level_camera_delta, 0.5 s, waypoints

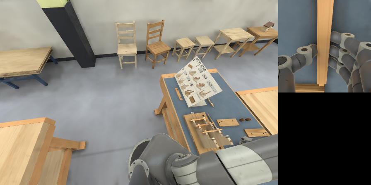R 796 835 34, 0 100 0, 14 0 -99, 18, tips 0 -24 175, 30 17 178, 0 17 177, -30 17 177. Base. Camera 868, 0 84 54, 100 0 0

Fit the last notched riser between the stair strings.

R500506500500500500485t500507498i500495498m500496499r500496499 B500500500
